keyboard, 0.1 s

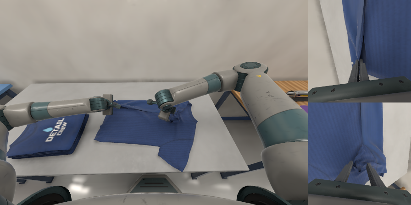R 101 558 385, 22 92 32, 39 -38 84, 55. L -288 597 509, 0 77 64, 1 64 -77, 3. Base. Head 0 48. Camera 1434, 0 75 67, 100 0 0

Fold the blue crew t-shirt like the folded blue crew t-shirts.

R> d4 r1 k2 q2 j1
